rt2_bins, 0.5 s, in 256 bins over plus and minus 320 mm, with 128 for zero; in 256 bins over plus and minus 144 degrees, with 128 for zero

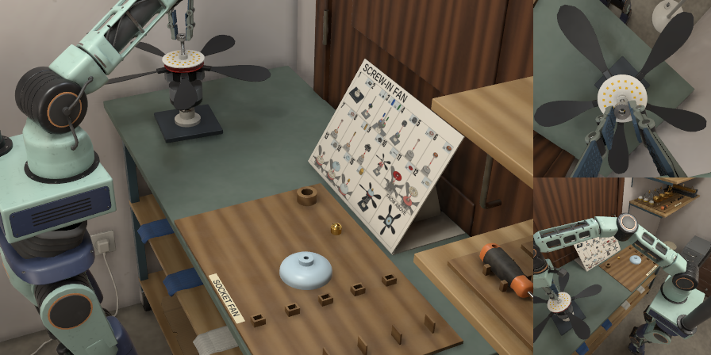R 488 412 284, 0 0 -100, -76 66 0, 26. Base. Camera -299 -1432 1122, 41 73 -54, 87 -49 -1

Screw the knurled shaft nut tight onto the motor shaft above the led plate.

0 128 128 125 128 128 128 255 128 128 128
